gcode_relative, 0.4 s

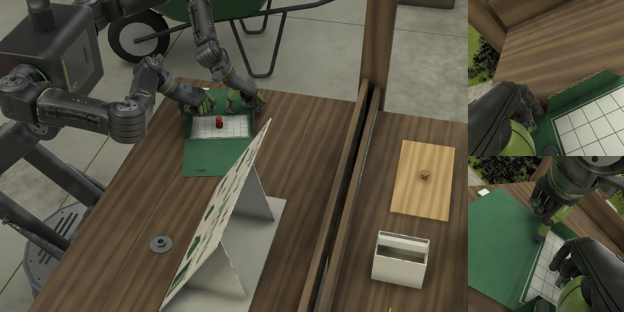R 415 90 18, 14 4 -99, 95 27 15, 26, tips 16 19 106, 16 76 107, 6 44 74, -10 40 66, -21 39 60. L 540 158 -2, 1 -15 -99, -94 -33 4, 28, tips 16 -16 107, 16 -75 108, 6 -44 74, -10 -40 66, -21 -39 59. Base. Camera 1007 -1417 1248, -23 72 -65, 96 28 -4

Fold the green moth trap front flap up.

T1 G91 G1 X7.7 Y2.3 Z-12.1 A0.3 B-1.4 C0.1 S26.6
T1 M100 (thumb) -0.1 -1.6 0.7
T2 G91 G1 X0.7 Y0.5 Z0.9 A0.0 B0.5 C0.4 S31.0
T2 M100 (thumb) 0.2 -1.3 0.6
T2 M100 (index) 0.1 -0.9 0.2
